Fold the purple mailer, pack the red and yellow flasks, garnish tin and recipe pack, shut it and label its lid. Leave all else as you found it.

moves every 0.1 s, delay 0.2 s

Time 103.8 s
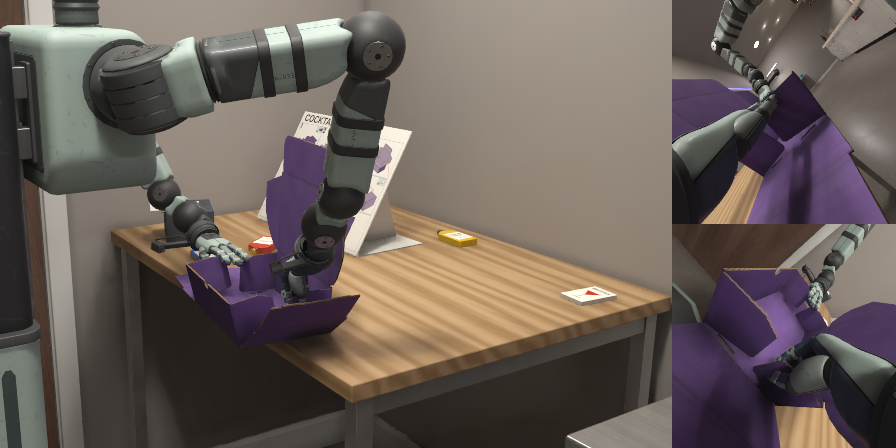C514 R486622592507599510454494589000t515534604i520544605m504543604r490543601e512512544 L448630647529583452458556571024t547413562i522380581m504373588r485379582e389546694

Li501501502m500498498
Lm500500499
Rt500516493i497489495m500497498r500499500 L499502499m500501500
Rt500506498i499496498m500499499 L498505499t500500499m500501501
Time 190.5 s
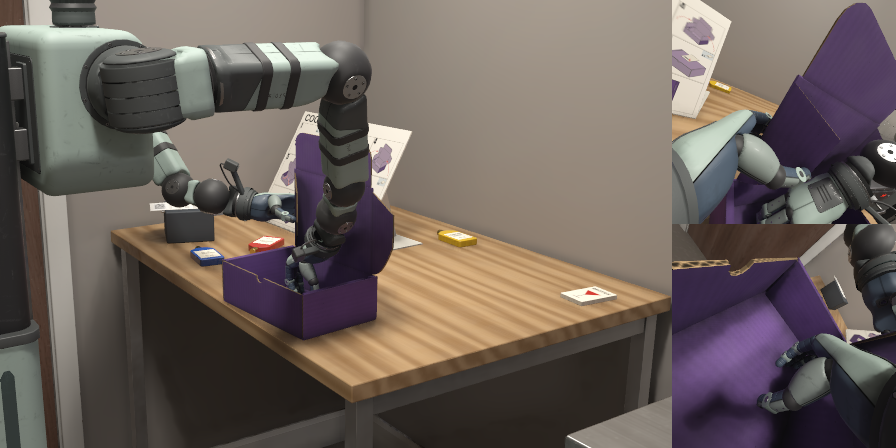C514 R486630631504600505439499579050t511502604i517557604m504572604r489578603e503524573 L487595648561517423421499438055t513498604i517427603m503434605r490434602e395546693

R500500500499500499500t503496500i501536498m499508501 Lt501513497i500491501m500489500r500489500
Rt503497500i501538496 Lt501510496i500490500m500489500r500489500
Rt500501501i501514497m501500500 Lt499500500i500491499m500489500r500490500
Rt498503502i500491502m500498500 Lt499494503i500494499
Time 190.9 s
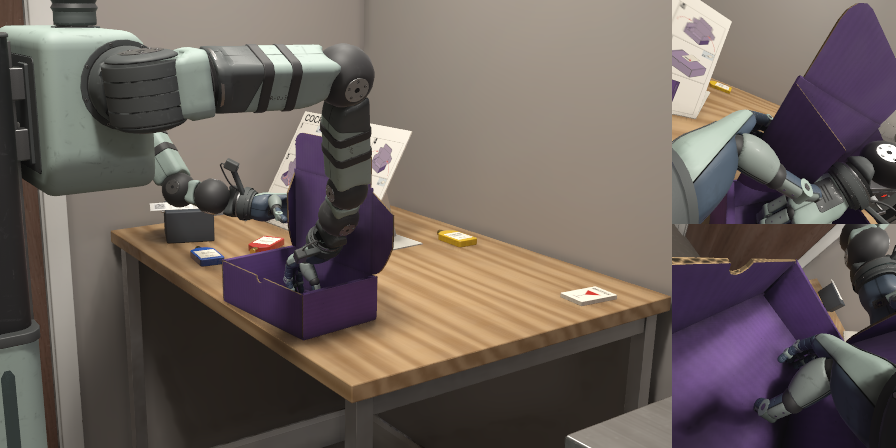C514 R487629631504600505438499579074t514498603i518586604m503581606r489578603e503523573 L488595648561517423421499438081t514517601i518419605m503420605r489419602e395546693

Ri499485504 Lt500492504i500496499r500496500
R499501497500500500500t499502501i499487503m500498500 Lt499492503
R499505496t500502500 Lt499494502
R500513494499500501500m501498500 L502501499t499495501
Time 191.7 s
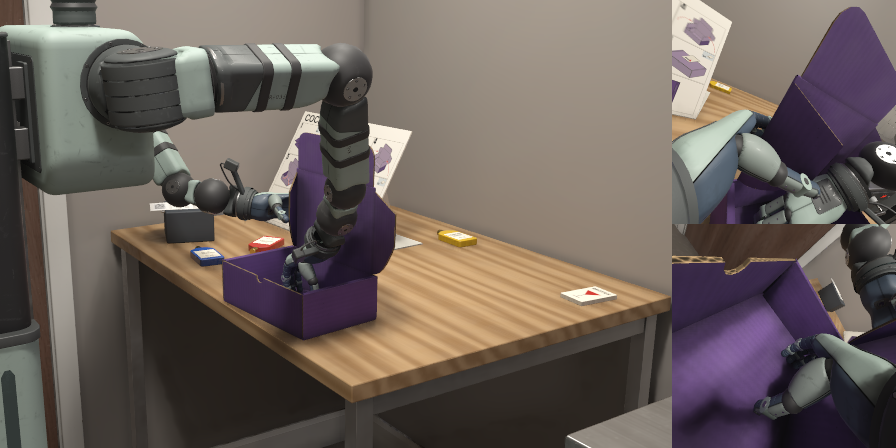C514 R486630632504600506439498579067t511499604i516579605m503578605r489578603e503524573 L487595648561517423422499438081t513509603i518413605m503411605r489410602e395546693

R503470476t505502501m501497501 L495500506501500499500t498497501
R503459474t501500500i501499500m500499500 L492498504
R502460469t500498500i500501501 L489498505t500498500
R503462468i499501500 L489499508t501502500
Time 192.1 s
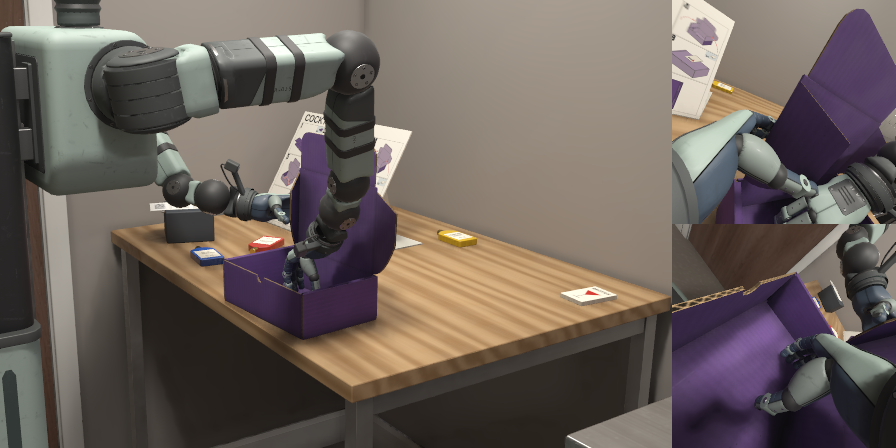C514 R487622624503600505439498579061t514503605i518577605m504577606r489578603e505512566 L487596650561517423421500438081t512507604i518413605m503411605r489410602e393545694

R507468468500504503500t499499500e505474463 L488500513t501504499
R510478469502510507500m500501500e509488456 L484501518501500499500
R511485470504513510500 L480500520
R510487471504514511500 L479500521
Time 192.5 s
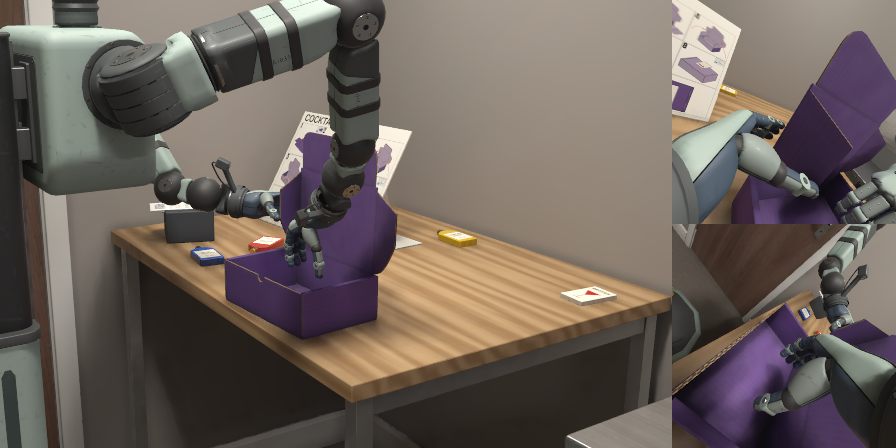C514 R489607611501600506443496582064t513501605i517577605m504577606r489578603e507500549 L481595655561517423422500438081t512509603i518412605m503411605r489410602e387544695

R509488474504514511500 L476500521502504500500
R508490475504514511500 L468503521506510498500
R509490476504514511500 L464506516509514497500
R509491477503515511500 L464508509511516497500
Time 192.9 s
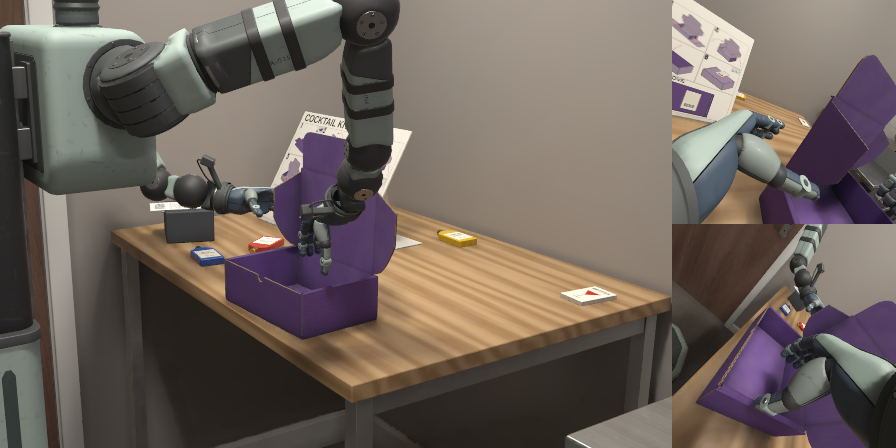C514 R494601599486598513463482591064t513501605i517577605m504578606r489578603e509500530 L471596665558519421419503442081t512510603i518412605m503411605r489410602e378540696

R509492479504515511500 L467510500512515496500
R509494480504514511500 L471512492512514496500
R511494481504514511500 L475511483512514496500
R512495483504514511500 L479508475513513496500e498494501
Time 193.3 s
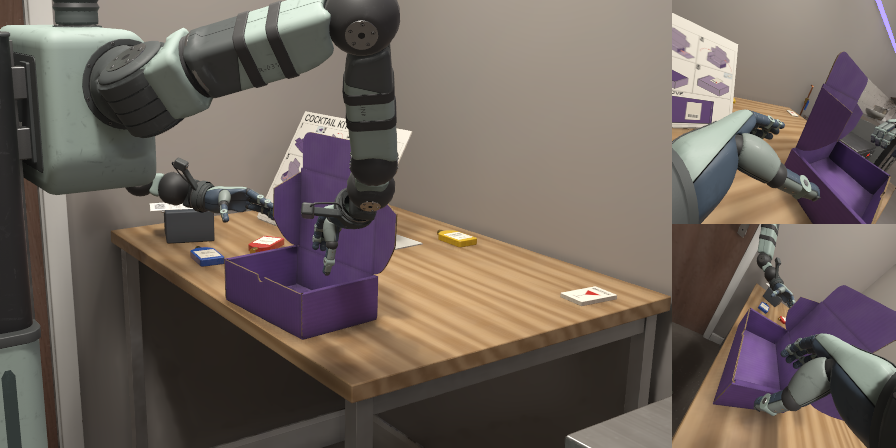C514 R498597589474594524488473595064t513501605i517577605m504578606r489578603e507504513 L456600668541530414409516462081t512510603i518412605m503411605r489410602e374538696

R513495484504514511500 L484506467514512496500
R514495486504514511500 L489503460515512496500
R515495488504514511500 L495499454515511496500
R517497490503514511500 L502495450516510496500
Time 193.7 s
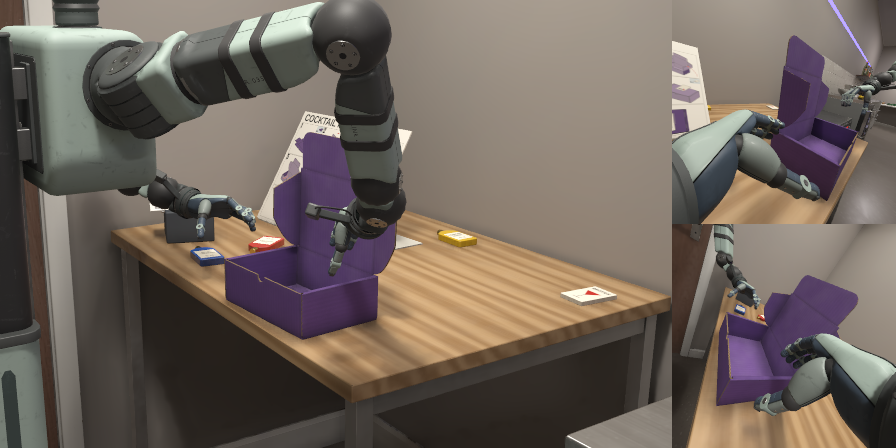C514 R503594582465587536514467593064t513501605i517577605m504578606r489578603e503508500 L447604656527546415405527485081t512510603i518412605m503411605r489410602e375534697

R518496493504514511500 L508491447516509497500
R520496495504514511500 L512489447516507497500
R522496498504514511500 L517487448517506497500
R523496501504514511500 L523486451518506498500e545490496
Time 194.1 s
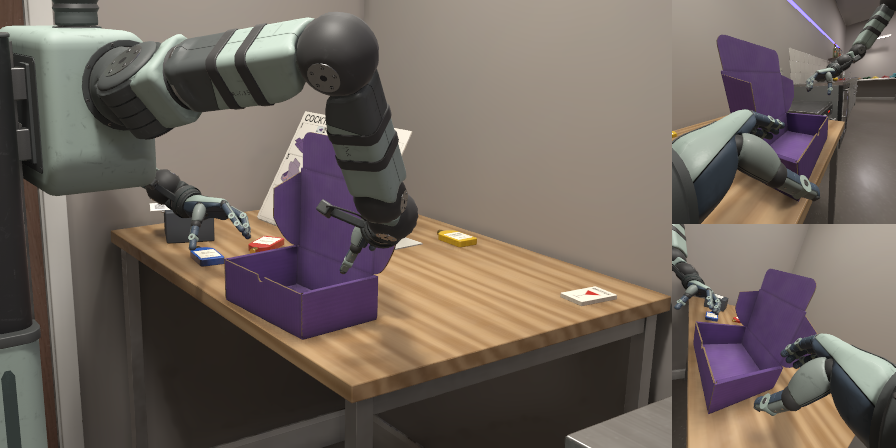C514 R511592579460578549539466586064t513501605i517577605m504578606r489578603e500514493 L448602634518564425406534506081t512510603i518412605m503411605r489410602e385528697

R524496505503514511500 L527487456518505498500
R525496509503514511500 L530489462518503499500
R525495513504514511500 L532493469518502500500
R526495517504514511500 L533497477518501500500
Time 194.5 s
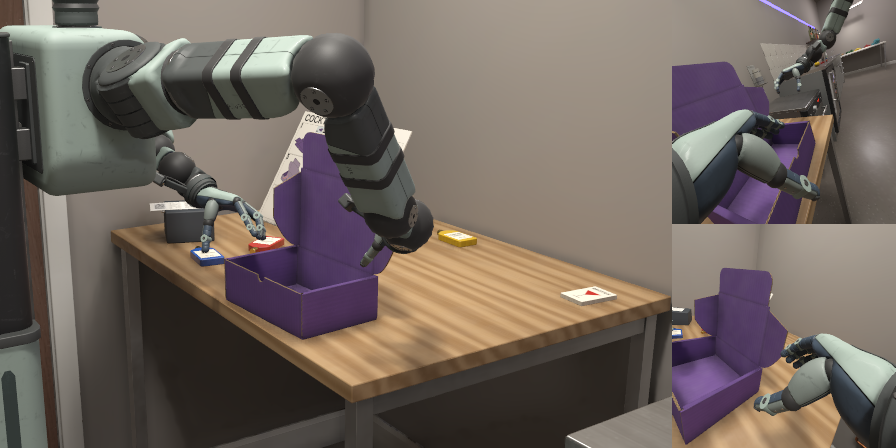C514 R522591580459567561562471573064t513501605i517577605m504578606r489578603e500518492 L458598614515581444409533523081t512510603i518412605m503411605r489410602e407523692

R526494522503514511500 L533503486518501501500
R524493526503514511500 L532509494518500502500
R522493530503514511500 L529515502518499503500
R521494533503514511500 L526521508518498504500
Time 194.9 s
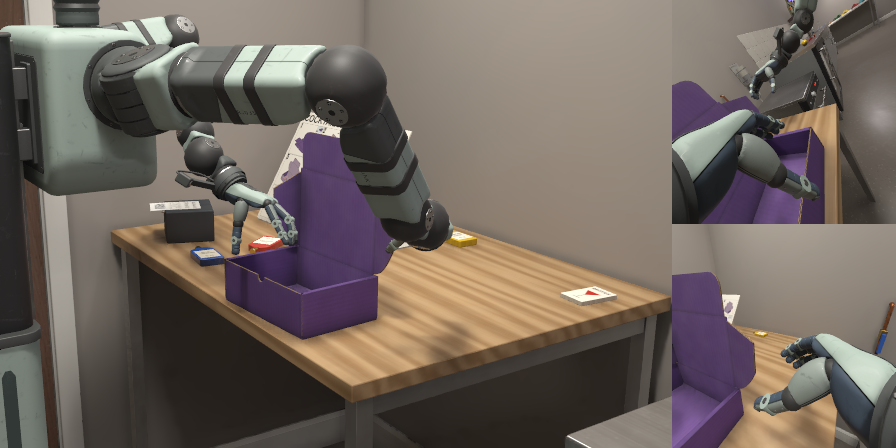C514 R534588589462557573580480557064t513501605i517577605m504578606r489578603e505521499 L473599606513594468409524534081t512510603i518412605m503411605r489410602e429512677

R517497536502513510500 L524526512518498505500
R511501538502511509500 L521529515517497506500
R506502530501507506500 L516536517513497505500
R501501514500503502500 L511544517
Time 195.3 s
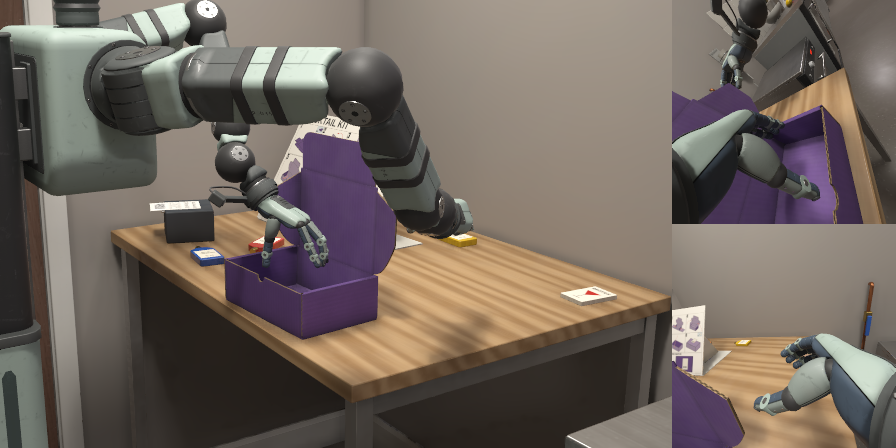C514 R544586604469547582592492539064t513501605i517577605m504578606r489578603e510522512 L485609611507600496407508535081t512510603i518412605m503411605r489410602e442509662

L506541513502500500500e505536501
L501529506e502530502
R496503499504500501500 L499520501e502520499
R492511500511500504500 L499518500e502516498
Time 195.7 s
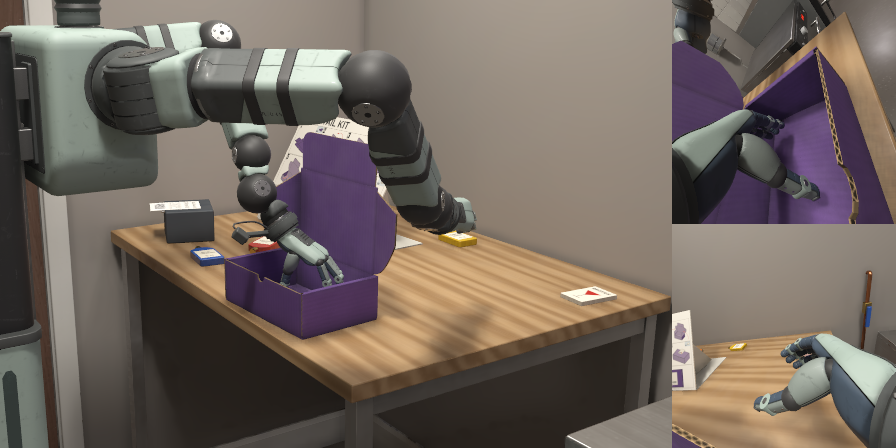C514 R545587610471546584594495535064t513501605i517577605m504578606r489578603e511523514 L490627618503600504406501534081t512510603i518412605m503411605r489410602e445522660

R489517500514499505500 L499514500
R488518499515498505500
R486513495514498502500 Lt502497502m501497501
R480507489511497499500 Lt502496502m501496501
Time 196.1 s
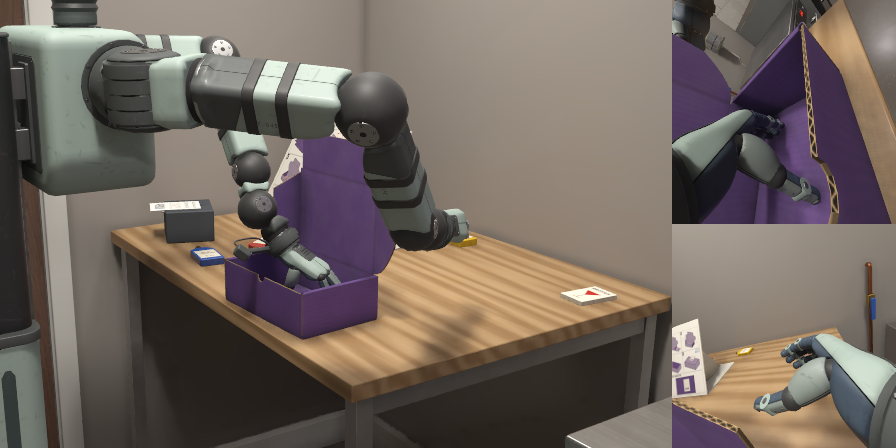C514 R541591610468530590593495535064t512501605i517577605m504578606r489578603e511535517 L491630617505600505406503533081t511513602i518412605m502413604r489410602e446525659

R476502486509496496500 Lt502495502
R474500485509496495500 Lt502494502m501494501
R473501488509495493500
R472502493508493491500 Lt502494502m501493501
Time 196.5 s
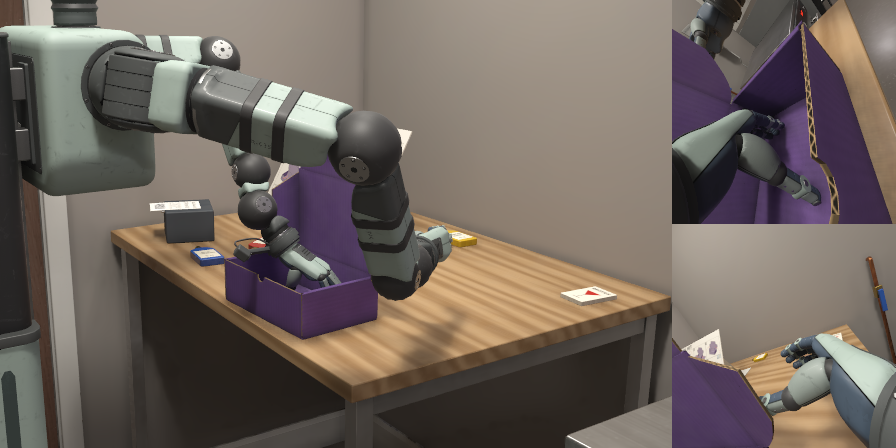C514 R532594605464516592591486538063t512502605i517577605m504578606r489578603e509543514 L491630617505600504406503533081t512513602i518412605m503413604r489410602e445525659

R478502498506494492500t501496499 Lt503493502
R488501500503497496500 Lm501493501
R496500501t501492499 Lt503492503m501492501
Rt501492499
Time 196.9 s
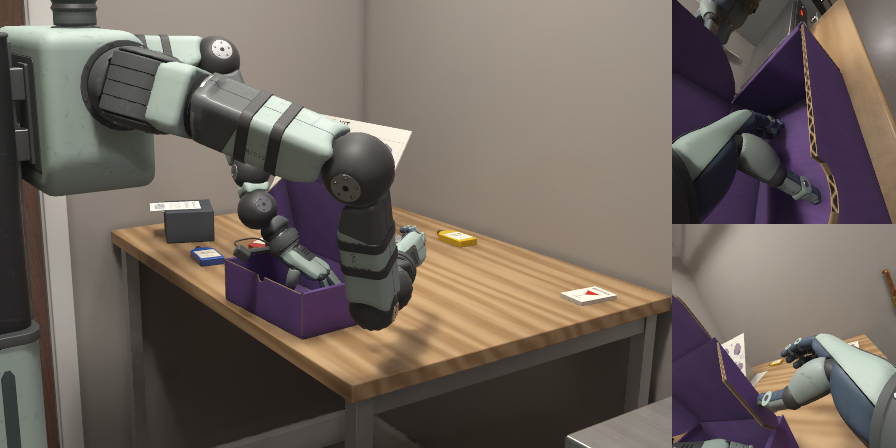C514 R522595602458511590586471543059t512506605i517577605m504578606r489578603e507549515 L491630617505600505406503533081t512513602i518412605m503413605r489410602e445525659

Rt501492499 Lt502491503m501491501
Rt501492499 Lm501491500
hold
Rt501493500
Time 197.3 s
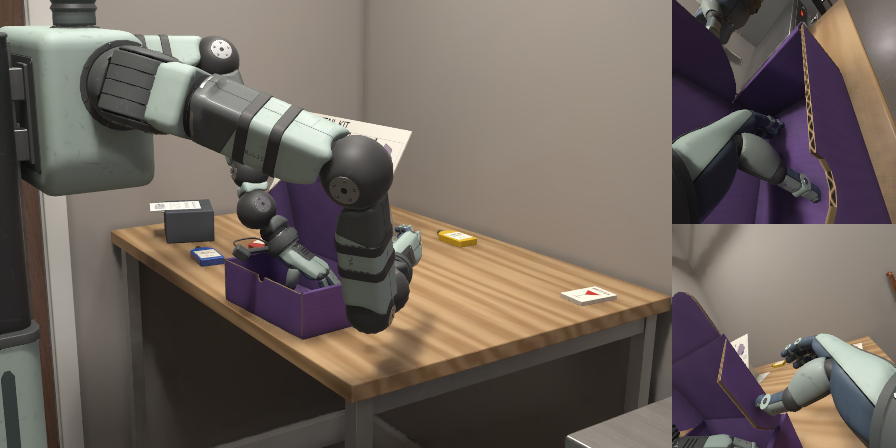C514 R521594602458511590585471543063t512502604i517577605m504578606r489578603e507549515 L490630618506600504406504533081t512511603i518412605m504412606r489410602e445525660

R498501504498499501500 Lm500494499
R492501512495496504500 Lt503491503m500497500
R487501519492493506500t500497499
R487501521492492506500t500498499 Lt503490503m500499500
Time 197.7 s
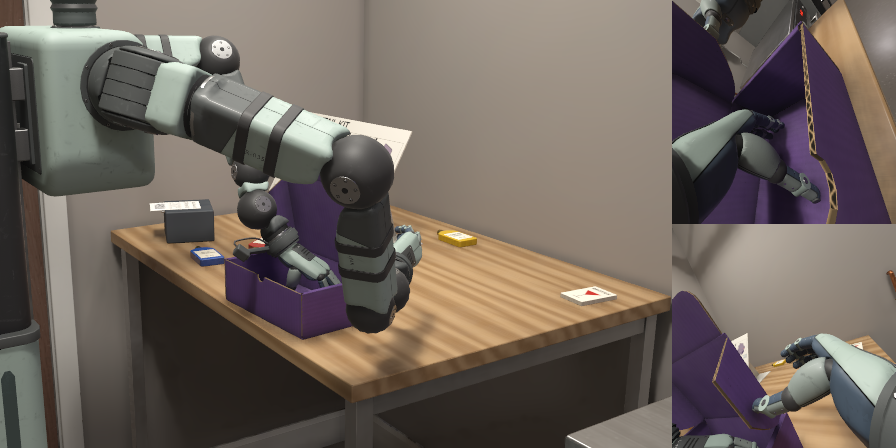C514 R520595603457512589585473545067t513498604i517577605m504578606r489578603e508547516 L491630617505600505406503533081t512512603i518412605m504406605r489410602e445525659

R488501521493492505500t500499499 Lm500501500
R488500523496493504500t500501500 Lt504490503
R490500520498496502500 Lt504489503i500498499m500502500
R495500511t500502501 Lt504488504m500503501
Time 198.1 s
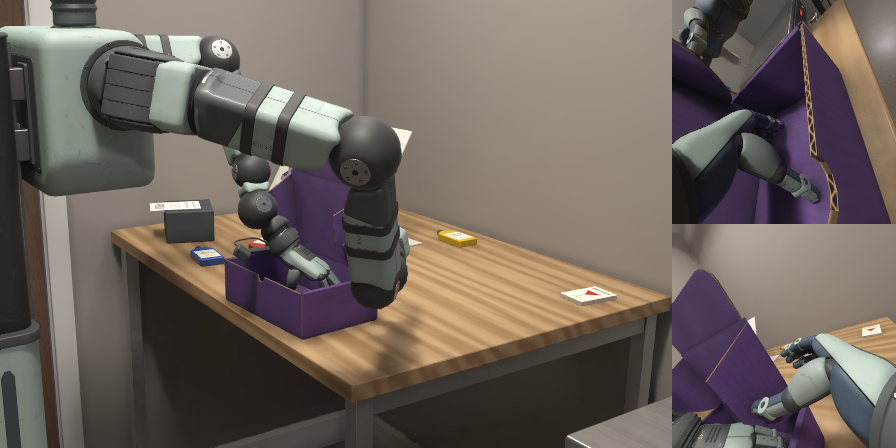C514 R514595613444517581580486558068t513497604i517577605m504578606r489578603e511542521 L491630617504600505406503533081t512513602i517412605m504406604r489410602e446525659

R498500504 L496512501
Rt500502500 Lt504487504i501497499m500504502
Rt500503500 Lt504486504i501496499m500505502
Rt500501500i500499500r500501500 Lm500506502
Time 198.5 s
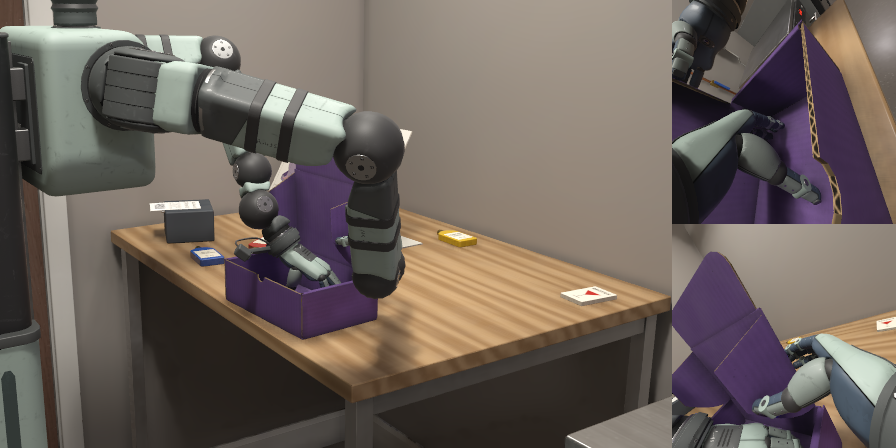C514 R512595615443517580579487559067t513499604i517577605m504578606r489578603e511542523 L491630617504600505406502534081t512513602i517413605m504406604r489410602e446525659

R500500503499500500500i500495500m500497499r500497500 Lt504486504m500507502
R499501504498500501500i500494500m500495499r500496500 Lt504485504
R499501505498500502500i500494500m500495500e500500500 Li500501500m500508502
R499501506498500503500i500494500m500495500r500496500e500500501 Lm500509503
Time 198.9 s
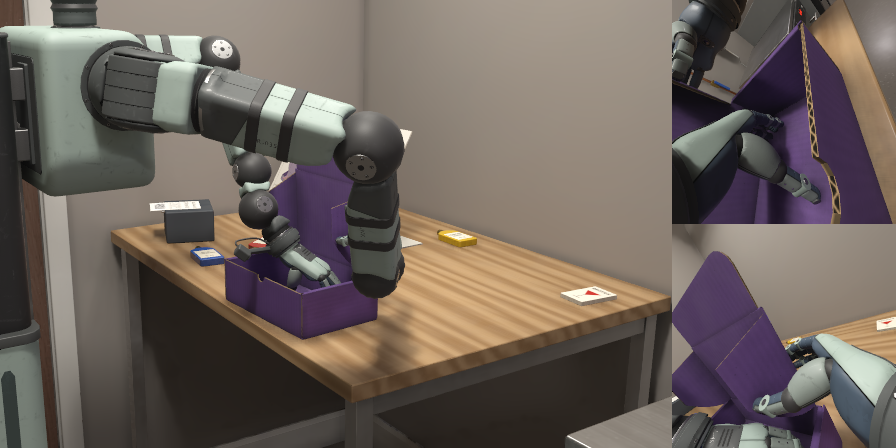C514 R512595616443518580579488560064t513499604i517574605m504576605r489577603e511542524 L491630617504600505406502534081t512513602i518409604m504406604r489410602e446525659

R498501506i500495500m500495500r500496500e500500502 Lt504484505m500510503
R498500506499500502500i500495500m500495500r500496500 Lt504483505
R498501505498500503500i500495500m500495500r500496500 Lm500511503
R499501506498500502500i500495500m499495500r500495500 Lt504483505m500512503
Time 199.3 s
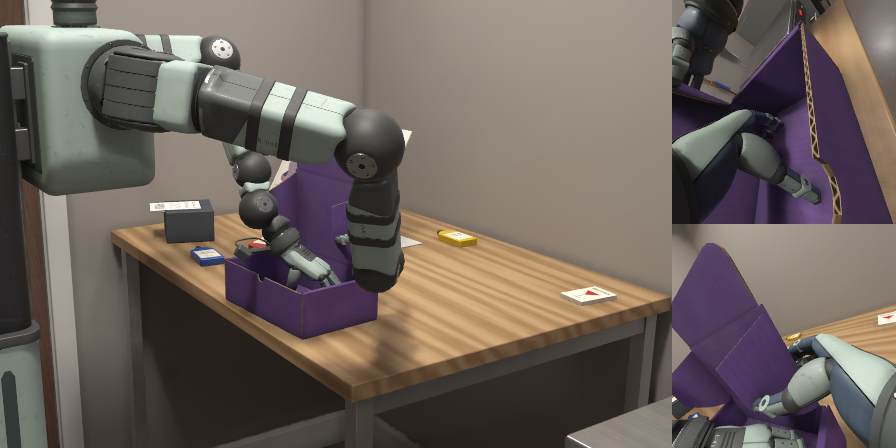C514 R512596618442517579580493560056t513499604i517567605m504569605r489571603e511542524 L491630617505600505406503534081t512512602i518410604m503407604r489410602e446525659

R499501506498500502500i500495500m499495500r500495500
R499500506498500502500i501495500m500496500r500495500 Lm500513503
R498500504498500502500i501495500m500496500r500495500 Lt505482505m500514503
Ri500496500m500496500r500494500
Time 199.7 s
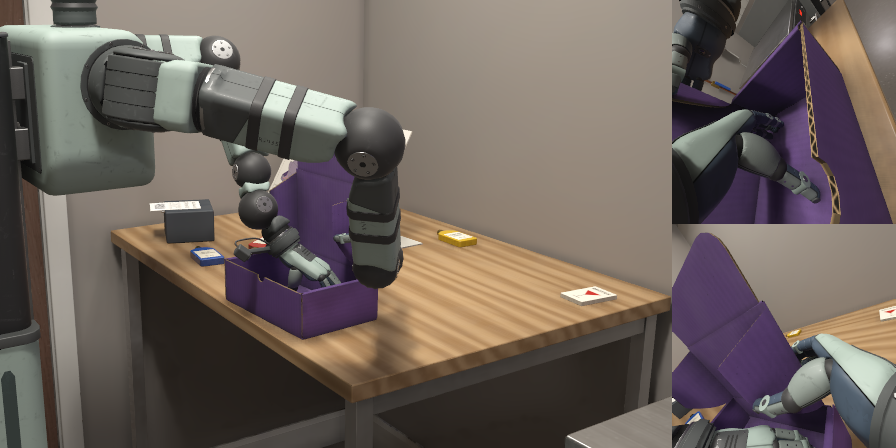C514 R512596620441517579580497561051t513499604i517561605m503563605r489566603e511541525 L491630617505600505406503534081t512512602i518410604m503407605r489410602e446525659

Ri500496500m500496500r500494499 Lm500515502
Ri500495500m500496500r500494499 Lt504482504m500516502
Ri500495500m500496500r500494500 Lt504483504
Ri500495500m500496500 Lt504483504m500517503
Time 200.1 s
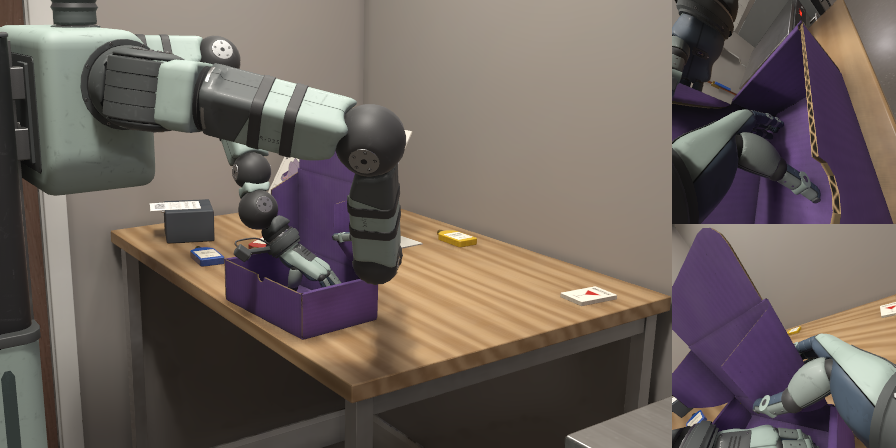C514 R511596620440518578579499561046t512499604i518556605m503559605r489559602e512540525 L491630617505600505406503534081t513512602i518410604m503407605r489410602e446525659

R500500502i500495500m500496500r500495500
R501500503499500502500i499500500m500496500r500495500 Lm500517502
Rm500496500r500495500 Lm500518502
Rm500496500r500495500 Lt504481504
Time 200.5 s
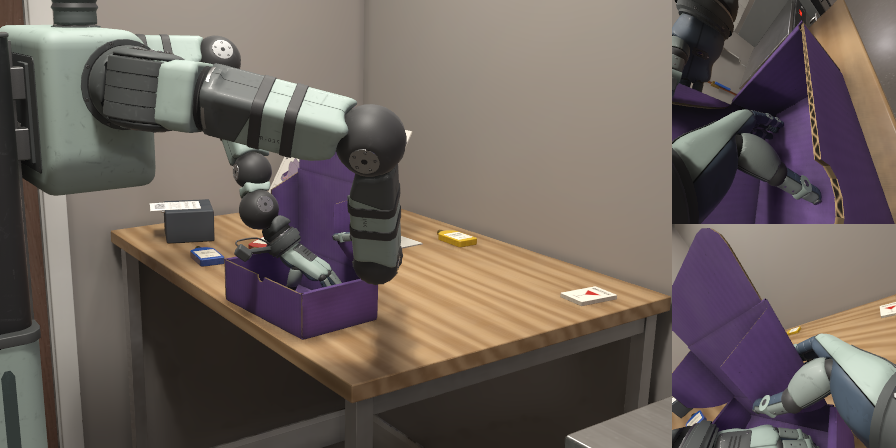C514 R511596620440517578580499561041t512499604i518551606m503554605r489553602e512540526 L491630617505600505406503534081t513513602i518410604m503408605r489410602e446525659

Ri501501500m500495500r500499500 Lm500519502
Rt500511501i500494498m500498499r500498499 Lt504479505
Rt501530498i500485494m500495497r501495498
Rt503545491i499478490m501490494r501493497 Lt504478505
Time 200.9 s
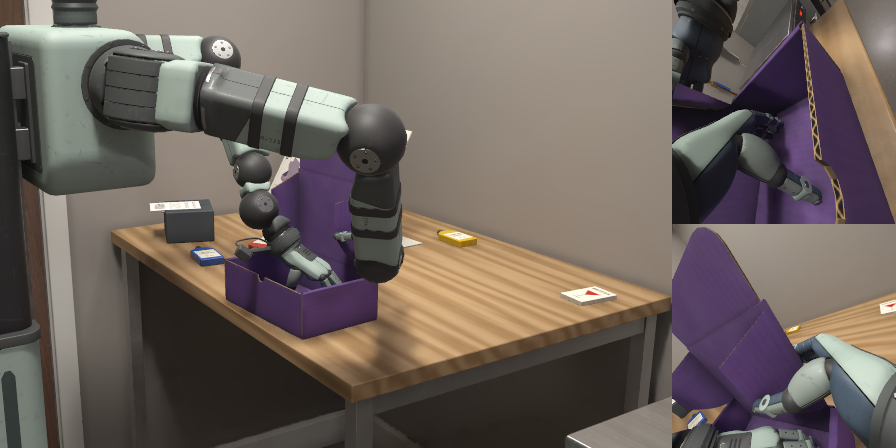C514 R512596621440517578580500561039t512500604i517551605m503550605r489550603e512540526 L491630617505600505406503534081t513514602i518410604m503409605r489410602e446525659

Rt504540489i499480490m501488494r501492497 Lt504478505m500519503
Rt503527489i499481490m501490497r500496499 Lt504478505
R501500499t504528486i497473487m501485496 Lt504478505
Rt504529485i497473486m501484495r501496499 Lt504478504m500519502
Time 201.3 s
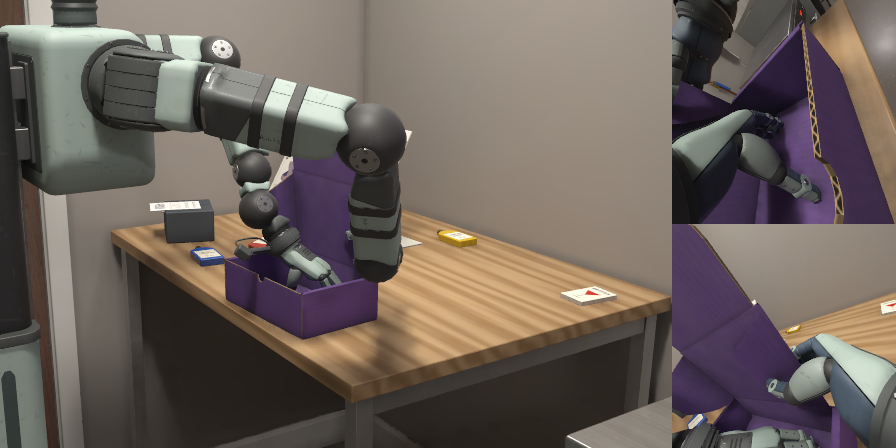C514 R511596621440517578579500561004t513526603i517541602m504543602r490545601e512540526 L491630617505600504406503534081t513512603i518410604m503409605r489410602e446525659

Rt504531484i496473483m501483493r501495498
Rt505534483 Lm500520502
R499501500499500500500t506536482i496477484r500498499
Lt504477505
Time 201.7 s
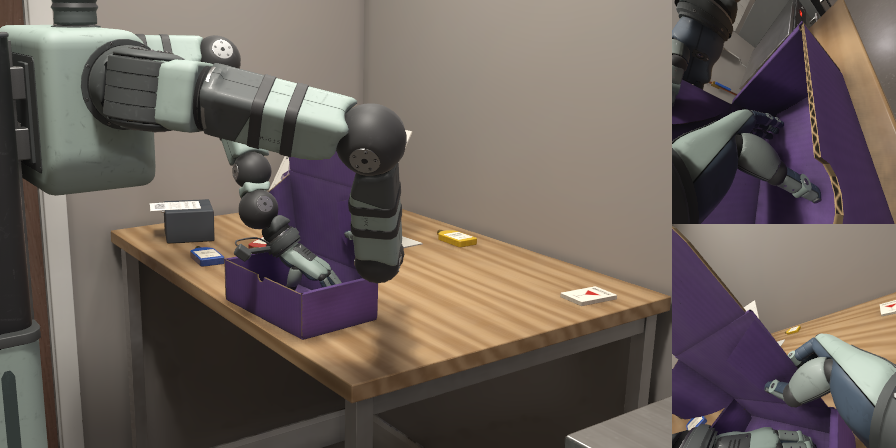C514 R512596621440517578580500560003t512521604i517536603m503538605r490541600e512540526 L491630617505600504406503534081t513512603i518410604m503410605r489410602e446525659

Ri496479485r500499500
hold
Lt504477505
Rm502486491r500498499 Lt504477505
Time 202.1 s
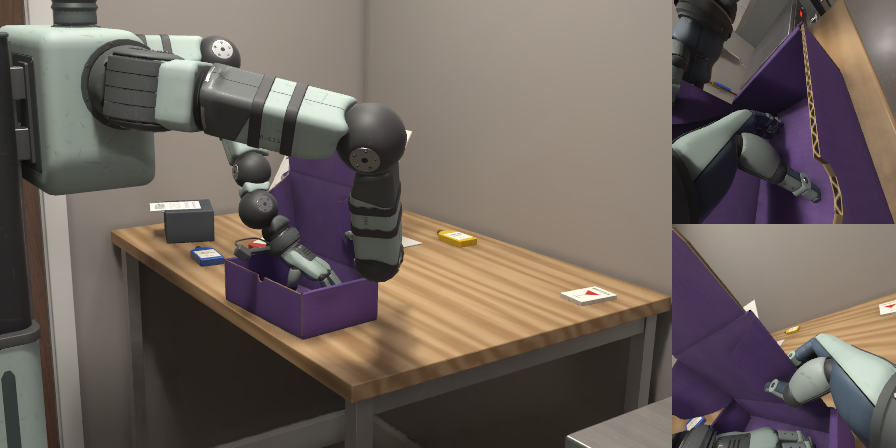C514 R512596621441518578580500560003t512522604i517536603m503538605r490542601e512540526 L491630617505600504406503534081t513511603i518410604m503410605r489410602e446525659

Lt504477505
Ri496479486m502485490
Lt503479505m500521502
Lt503480504
Lt503481504
Rm502484489 Lt503482504
Lm501520501
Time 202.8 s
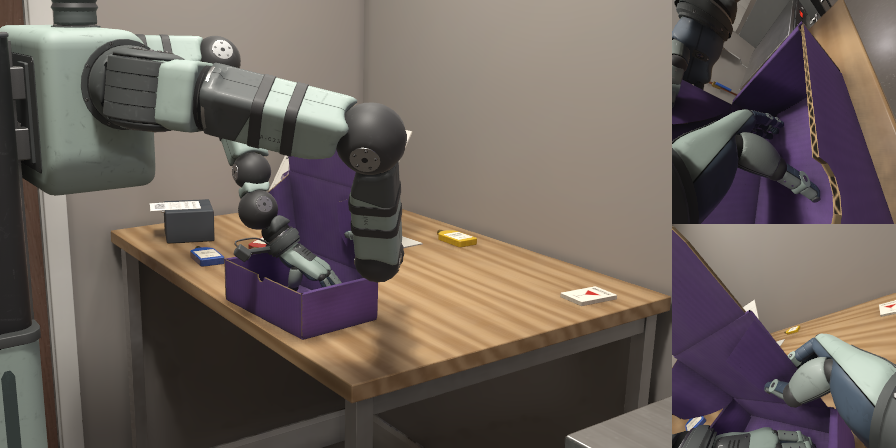C514 R512596621441518578580500560003t512522604i517536603m503538605r490541600e512540526 L491630617505600504406503534081t512512603i518410604m503410605r489410602e446525659

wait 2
Rt506535483i497481487m502485489r500499500 Lt503480504
Rt503518495i498490495m501492495
Rt500499500i500501500m500500501r500500499 Lt503479504m500518501
Rm500501500r500501500 Lm500517502
hold
Rt500501499i500501500m500501499r500502500 Lt503479504m501516502
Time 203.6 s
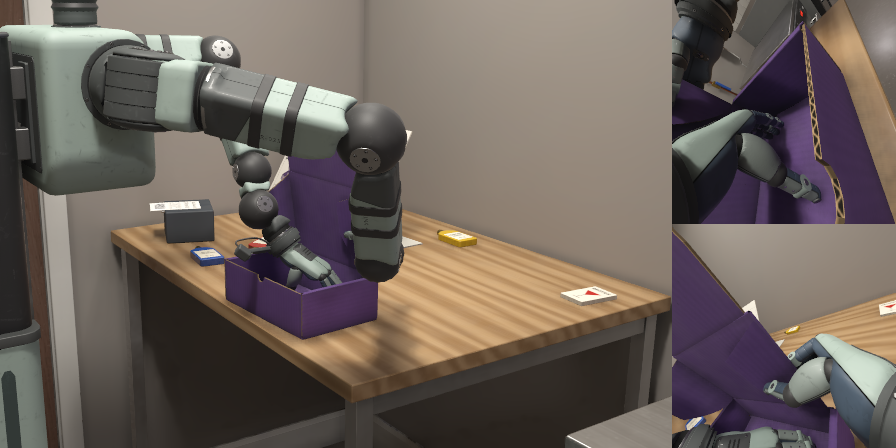C514 R512596621441518578580500560007t512519604i517536603m503539605r490542600e512540526 L491630617505600504406503534081t513512603i518410604m503413605r489410602e446525659

Rt500500499i500502501m500502500r500502500 Lt503478505m501516502
Rt500497499i500507501m500506500r500506500 Lm501515502
Rt501497500i501517500m500515500r500510501
Rt501495501i501524499m500518500r500512501
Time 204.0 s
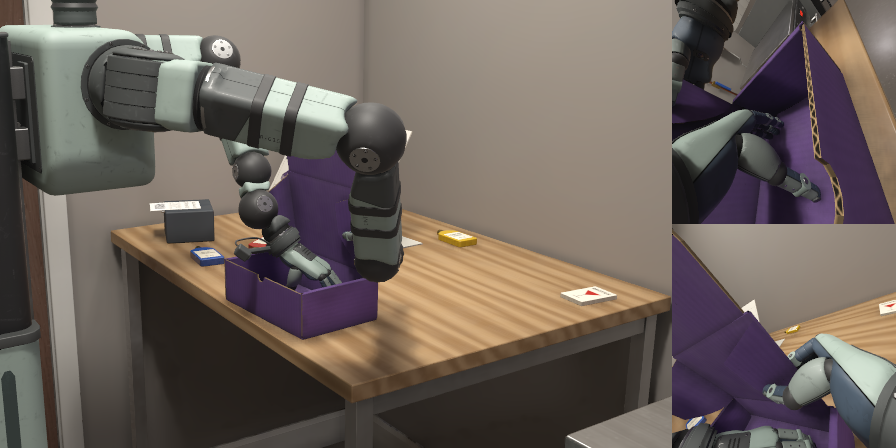C514 R512596621440518578580501560012t511516603i517539605m503542605r490545600e512540526 L491630617505600505406503534081t513511603i518410604m503412605r489410602e446525659

Rt501493501i500527496m500516500r500513501 Lm500514502
Rt501490500i499519498m500512500r500512501
Rt501488499i499509501m500510500r500513501 Lt503480504
Rt501486499i500505502m500510500r500512500
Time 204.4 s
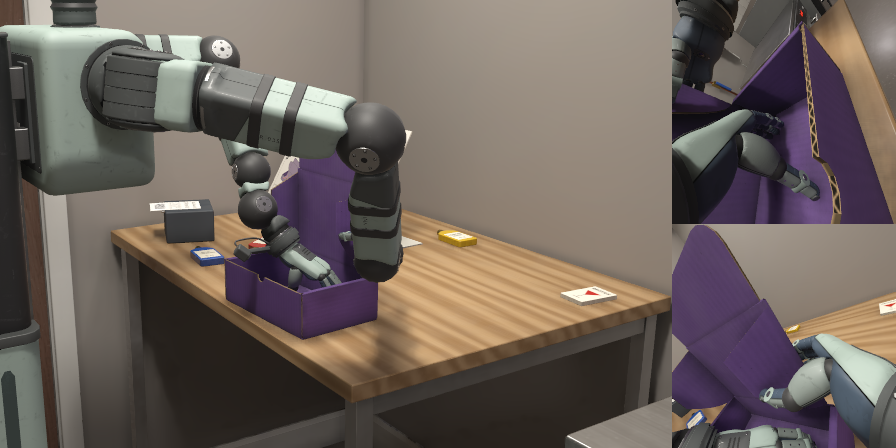C514 R512596620440518578580501561045t512508604i518568603m503562605r490560602e512540526 L491630617505600505406503534081t513510603i518410604m503412605r489410602e446525659

Rt501485499i500506502m500511501r500512500 Lt503481503m501513502
Rt501486498i500508501m500511500r500511500
Rt501487495i500510500m500511500r500511500
Ri500507500 Lm501512503
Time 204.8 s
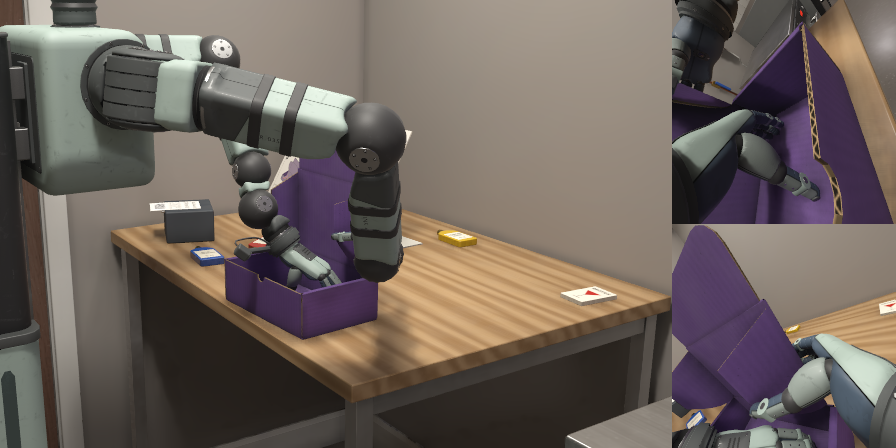C514 R512596620440518578580501561074t513489603i517576605m503575605r489576602e512540526 L491630617505600505406503534081t513511603i518410604m503412605r489410602e446525659

R500500501t500496498 Lt503481504
Rt499505503
Rt499508504 Lt503481504m501512502
R502500499t499509504 Lm501511502
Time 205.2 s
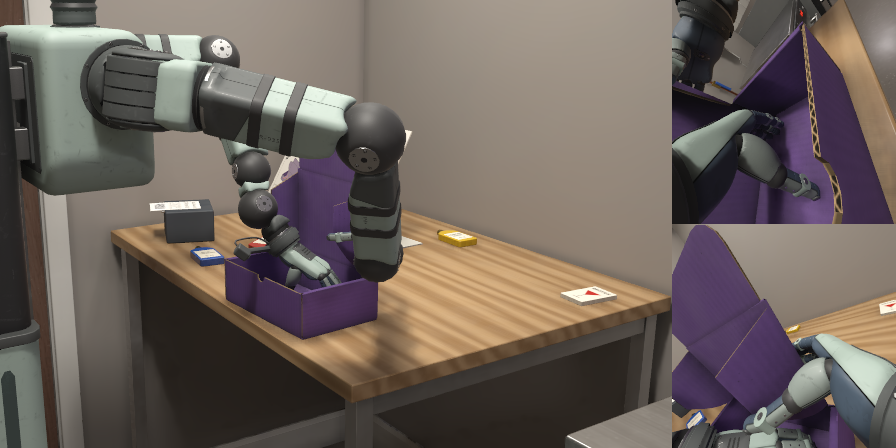C514 R511596621440518578580501561081t514482600i517583605m503583605r489583602e512540526 L491630617505600505406503534081t513510603i518410604m503412606r489410602e446525659

R504500495t499507503
R506500492t499506502
R507500492501500500500 Lm500510502
R507501491
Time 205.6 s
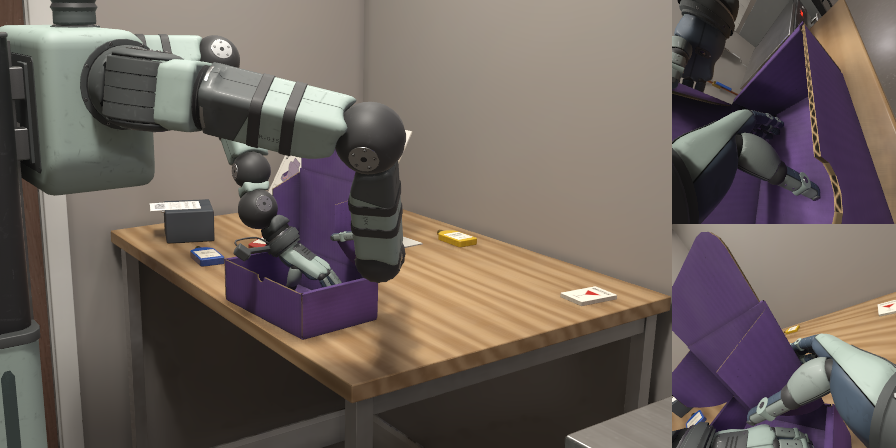C514 R513596619440518578580501560080t513490604i517583605m503583605r489583602e512539524 L491630617505600504406503534081t513510603i518410604m504412606r489410602e446525659

R508501490 Lm500509502
R511501485t500499500 Lm501509501
R514500480t500498499 Lt503482504
R516500476
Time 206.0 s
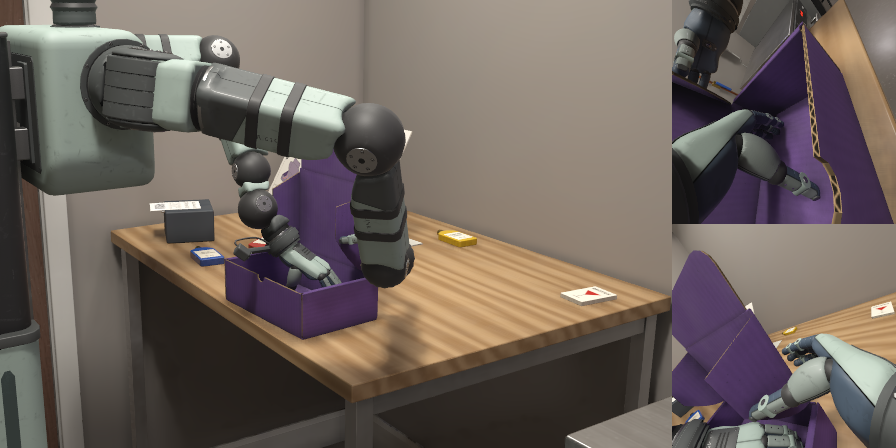C514 R517596613440517578580500561078t513492604i517583605m503583605r489583602e511539521 L491630617505600504406503534081t513510603i518410604m503412606r489410602e446525659

R517500476t500501500 Lm500508502
R512496471 Lm500508502
R504491463t500502501
R499487458t500502501 Lm501508502
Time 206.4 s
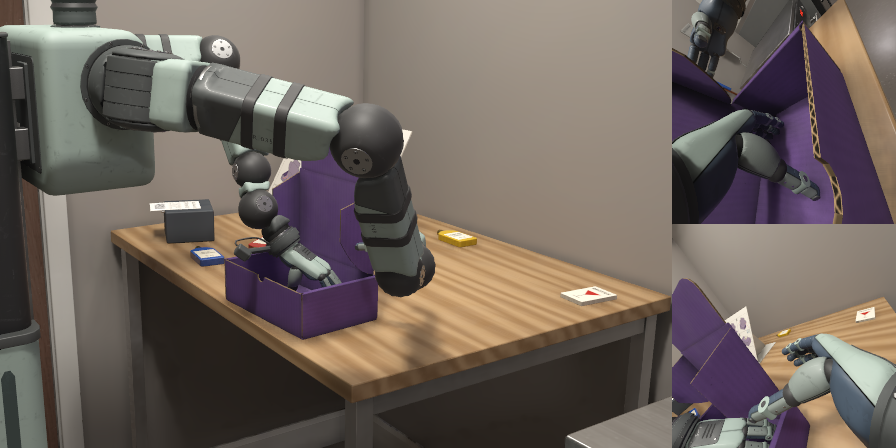C514 R523595601440517578580500561078t513492604i517583605m503583605r489583602e510538514 L491630617505600505406503534081t513510603i518410604m503412605r489410602e446525659

R498486457 Lm501507502
R499489470t500503500 L496510501
R499496488 L496505501t503483504
L504504505t503485503
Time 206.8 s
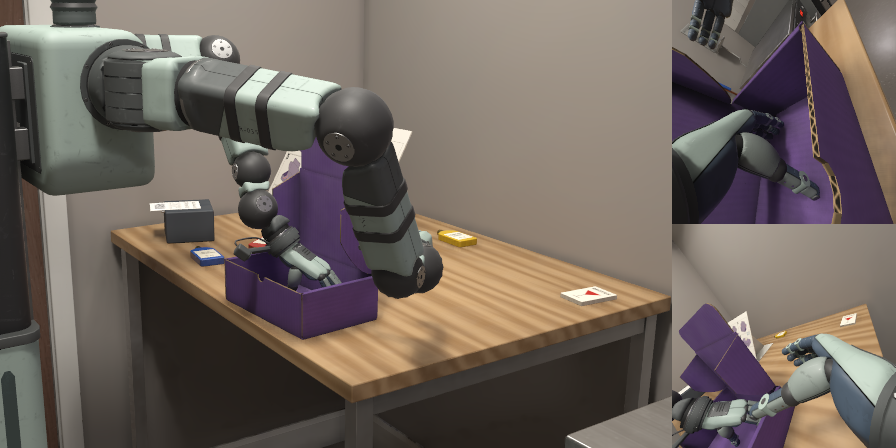C514 R522590584441517579580500560076t513494605i517583605m503583605r489583602e505532500 L491630617505600505406503534081t513509604i518410604m503411605r489410602e446525659

L516504510499502501500t502487502
L524505514t501490502
L526505516501502500500t498492501m498501501
L527506517t497494501m498498500
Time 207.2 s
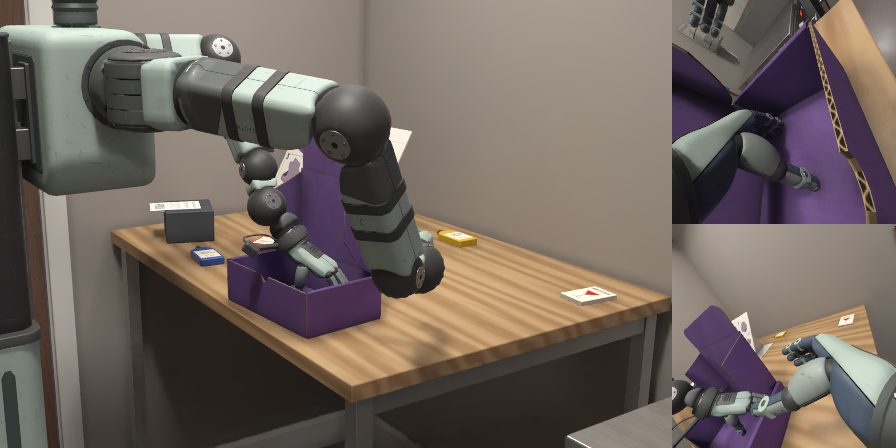C514 R522590584440517578580500561075t513496604i517583605m503583605r489583602e505532500 L497629620503600504407502536077t517504605i518410604m506418606r489410602e446524659

R500500501 L527506517500501500500t496496501m497496500
L526506517500502500500t495497500m497494499
L526506517501502500500t494497500m497492499
L526505516501502500500t493498500m498492500
